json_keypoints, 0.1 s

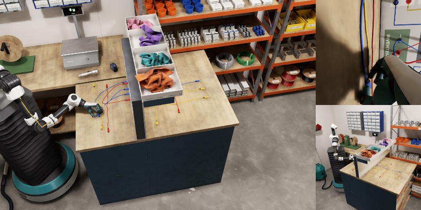R 350 -513 4, -21 -70 -68, 94 -35 7, 9, tips 18 30 107, 18 64 108, 6 44 74, -10 40 66, -22 39 60. Base. Camera -598 -1727 1691, 55 39 -73, 55 -83 -3
{"arm": {"points": [375.2, -429.1, 85.4, 336.4, -508.4, 2.9, 363.3, -518.4, 4.8], "thumb": [18.2, 30.0, 106.6], "index": [17.6, 63.8, 107.7], "middle": [6.5, 43.7, 73.8], "ring": [-10.0, 39.9, 66.1], "little": [-21.6, 39.0, 59.7]}, "base": [0.0, 0.0, 0.000]}

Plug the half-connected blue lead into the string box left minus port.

{"arm": {"points": [374.9, -429.3, 83.6, 339.4, -509.9, 1.3, 359.5, -517.3, 2.7], "thumb": [18.2, 34.9, 106.6], "index": [18.1, 58.9, 107.7], "middle": [6.5, 42.9, 73.2], "ring": [-10.0, 39.9, 66.0], "little": [-21.3, 38.9, 59.8]}}
